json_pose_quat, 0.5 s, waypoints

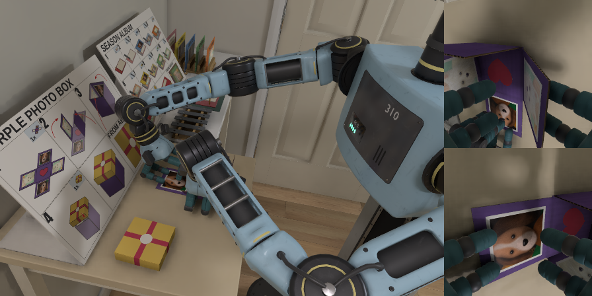R 498 -169 9, -46 17 -87, -81 31 49, 37, tips 19 -26 111, 19 27 112, -19 28 112, -19 -26 110. L 428 -75 58, -16 -44 -88, 31 83 -47, 38, tips 19 27 112, 19 -27 112, -19 -27 112, -19 27 112. Base. Camera 525 477 623, -17 -77 -61, -98 14 10
{"right": {"position": [0.498, -0.169, 0.009], "rotation": [0.148, 0.550, -0.795, -0.209], "gripper": 0.037, "thumb": [0.019, -0.026, 0.111], "index": [0.019, 0.027, 0.112], "middle": [-0.019, 0.028, 0.112], "ring": [-0.019, -0.026, 0.110]}, "left": {"position": [0.428, -0.075, 0.058], "rotation": [0.041, -0.173, -0.955, 0.237], "gripper": 0.038, "thumb": [0.019, 0.027, 0.112], "index": [0.019, -0.027, 0.112], "middle": [-0.019, -0.027, 0.112], "ring": [-0.019, 0.027, 0.112]}, "base": [0.000, 0.000, 0.000]}

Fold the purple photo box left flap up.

{"right": {"position": [0.497, -0.169, 0.006], "rotation": [0.149, 0.551, -0.793, -0.212], "gripper": 0.040, "thumb": [0.019, -0.030, 0.113], "index": [0.019, 0.028, 0.112], "middle": [-0.019, 0.027, 0.112], "ring": [-0.019, -0.030, 0.114]}, "left": {"position": [0.405, -0.142, 0.061], "rotation": [0.065, -0.166, -0.913, 0.367], "middle": [-0.019, -0.028, 0.112], "ring": [-0.019, 0.028, 0.112]}}
